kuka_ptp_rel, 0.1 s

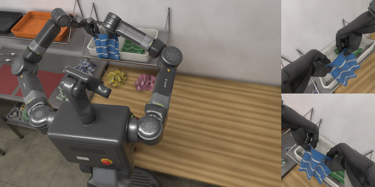R joints 101 11 -70 82 63 -84 69, 542 67 506, 8 25 -97, 99 7 10, 0, tips 18 46 122, 21 61 126, 4 59 125, -12 52 121, -27 56 109. L joints 95 42 -62 87 85 -77 28, 552 155 505, 1 -26 -97, -93 36 -10, 0, tips 17 -44 124, 22 -59 127, 4 -56 126, -12 -49 122, -28 -51 109. Torso joints 388. Base. Camera -437 -342 1293, 60 18 -78, 17 -98 -10

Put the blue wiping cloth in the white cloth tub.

R: PTP_REL {A1 -0.41, A2 -0.40, A3 -0.17, A4 -1.75, A5 -0.29, A6 0.99, A7 -1.20}
L: PTP_REL {A1 -0.18, A2 -1.05, A3 -0.12, A4 -2.32, A5 0.04, A6 0.30, A7 -1.46}
L: SET_index({index_x 0.0, index_y -0.6, index_z 0.9})
